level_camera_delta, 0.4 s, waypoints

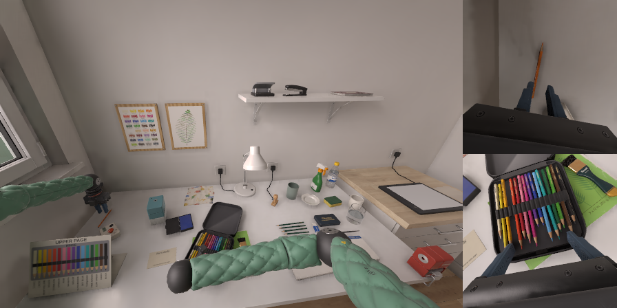R -120 741 408, 16 83 53, 96 0 -30, 105. L -759 726 727, 0 100 0, 100 0 8, 26. Base. Camera 792, 0 43 90, 100 0 0

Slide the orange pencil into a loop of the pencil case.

R503510502499501500499 L500505495501499500500 B500500500
